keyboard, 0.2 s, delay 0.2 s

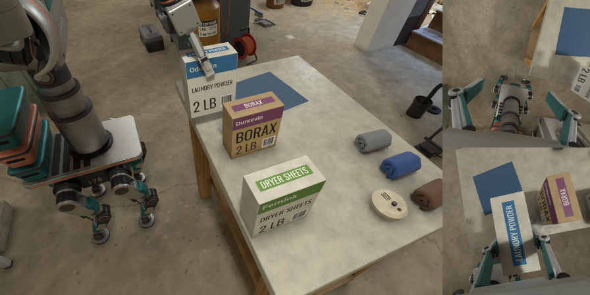R -52 348 636, 31 94 12, 36 0 -93, 69. L -193 257 984, 0 100 0, 37 0 -93, 144. Camera 1380, 0 74 67, 100 1 0

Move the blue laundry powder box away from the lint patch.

R> a3 w41 x3
